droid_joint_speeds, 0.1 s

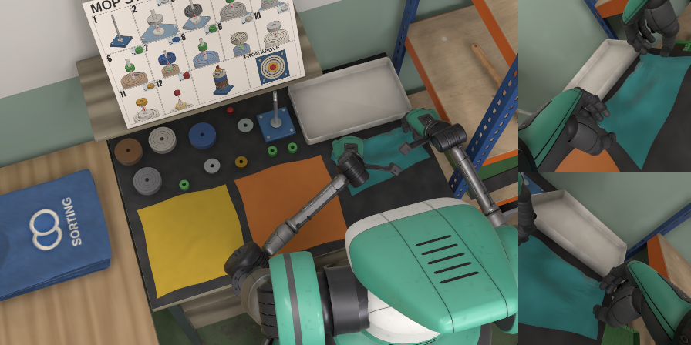R joints 15 21 -18 95 19 -61 8, 531 -186 63, 5 1 -100, 98 20 5, 29, tips 15 25 124, 21 68 125, 4 69 126, -13 69 122, -28 71 109. L joints 30 16 -56 95 4 -71 48, 475 -16 64, 4 0 -100, -98 17 -4, 28, tips 15 -25 124, 21 -68 125, 4 -68 125, -13 -69 122, -28 -70 109. Torso joints 358. Base. Camera -261 254 1709, 41 -1 -91, -12 -99 -4

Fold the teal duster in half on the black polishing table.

[-0.18, 0.02, 0.04, -0.05, 0.05, 0.34, -0.03, 0.70, 0.000, 0.000, 0.000, 0.000, 0.000, 0.000, 0.000, 0.000, 0.000, 0.000, 0.000, 0.000, 0.000, 0.000, 0.000, 0.01, 0.04, -0.29, -0.03, -0.23, 0.04, 0.27, 0.70, 0.000, 0.000, 0.000, 0.000, 0.000, 0.000, 0.000, 0.000, 0.000, 0.000, 0.000, 0.000, 0.000, 0.000, 0.000, 0.001, 0.000, 0.000, 0.00]
